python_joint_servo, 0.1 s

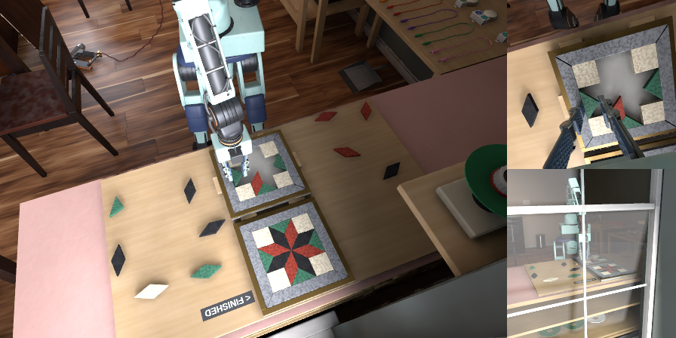R joints 10 44 13 112 -21 27 8, 479 7 57, 0 0 -100, -17 98 0, 33. Torso joints 385. Base. Camera 960 16 870, -51 5 -86, 16 99 -4
arm.servo_j([0.172, 0.766, 0.229, 1.952, -0.362, 0.466, 0.145])
arm.gripper.move(0.033)
torso.move(0.385)
base.move(0.000, 0.000, 0.000)

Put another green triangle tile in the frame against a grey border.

arm.servo_j([0.174, 0.768, 0.228, 1.952, -0.363, 0.464, 0.143])
arm.gripper.move(0.024)
